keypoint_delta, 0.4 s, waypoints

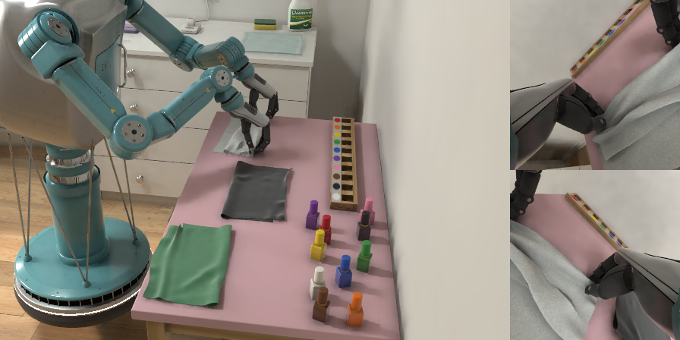R 21 783 1463, 0 100 0, 99 0 -12, 0, tips 15 39 125, 21 56 126, 4 54 126. L 46 783 1653, 0 100 0, -99 0 12, 6, tips 16 -34 124, 21 -53 125, 4 -57 125. Base. Camera 1560, 1 51 86, 100 -3 0

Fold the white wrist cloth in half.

R499500501507500497498500498t500504499i500492499m500494500 L500500500506500499494500501t500492500i500506499m500508500 B500499500
